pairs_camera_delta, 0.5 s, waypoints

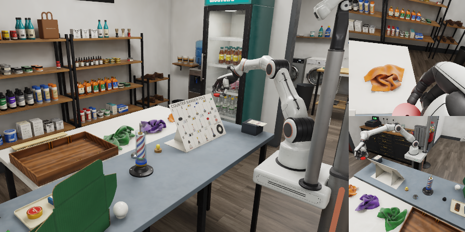R 312 -149 1987, -36 92 14, -43 -29 86, 32, tips 22 30 161, 22 103 162, 9 64 89, -14 61 79, -31 59 72. Base. Camera 714, 1 -95 -32

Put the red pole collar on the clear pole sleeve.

position x=-28 y=-54 z=-104 rotation rx=-0.8 ry=+9.7 rz=+2.6 grip=-16 thumb thumb_x=+2 thumb_y=+13 thumb_z=-3 index index_x=+2 index_y=-13 index_z=-3 middle middle_x=+0 middle_y=+0 middle_z=+0 ring ring_x=+0 ring_y=+0 ring_z=+0 little little_x=+1 little_y=+0 little_z=+0 | base forward=+0 left=+0 turn_left=+0.0
